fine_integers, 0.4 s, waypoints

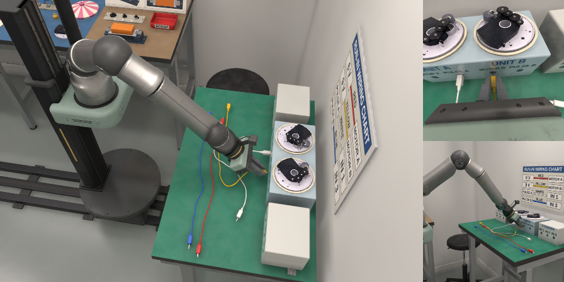R 678 -224 50, 70 0 -72, -1 -100 0, 12. Camera 616 -885 1042, -9 60 -79, 99 16 0
67771,-22438,4993,29081,-95,11827,1171

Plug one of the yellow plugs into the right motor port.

68790,-22377,4966,29085,-92,11824,0
